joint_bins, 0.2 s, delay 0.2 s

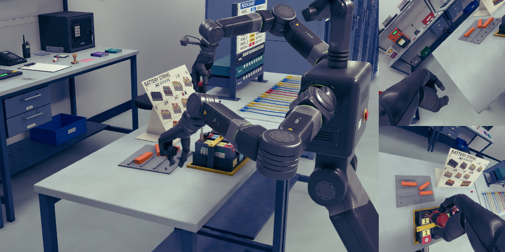R joints 125 20 -114 85 105 -85 97, 496 -89 307, -24 20 -95, 73 -60 -32, 38, tips 15 20 125, 24 73 125, 6 73 126, -10 42 60, -22 42 54. L joints 134 96 -127 128 75 -65 26, 366 372 201, 0 0 -100, -99 17 0, 6, tips 16 -32 124, 16 -62 126, 6 -43 74, -10 -40 66, -22 -39 59. Torso joints 375. Base. Camera -306 1658 792, 42 -85 -31, -90 -44 0

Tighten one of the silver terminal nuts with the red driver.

118 135 141 126 131 139 41 101 128 128 128 128 128 128 128 128 128 128 128 128 128 128 130 128 128 128 128 128 128 128 16 128 128 128 128 128 128 128 128 128 128 128 128 128 128 128 128 128 128 128
